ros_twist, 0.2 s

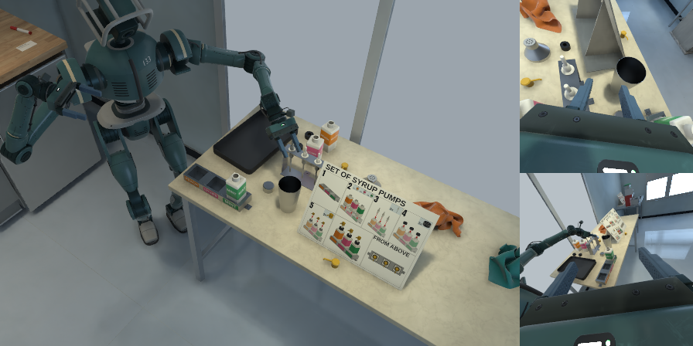R 320 -211 444, 64 73 -23, 75 -67 -3, 110. L 649 396 197, 77 0 -64, -1 -100 -2, 48. Base. Camera 1627 -360 1420, -57 36 -74, 52 85 1

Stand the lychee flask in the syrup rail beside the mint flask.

right_twist: {linear: {x: 0.000, y: 0.000, z: 0.000}, angular: {x: 0.00, y: 0.00, z: 0.00}}
right_gripper: {position: 0.110}
left_twist: {linear: {x: 0.000, y: 0.000, z: 0.000}, angular: {x: 0.00, y: 0.00, z: 0.00}}
left_gripper: {position: 0.048}
cmd_vel: {linear: {x: -0.030, y: 0.111}, angular: {z: -0.16}}
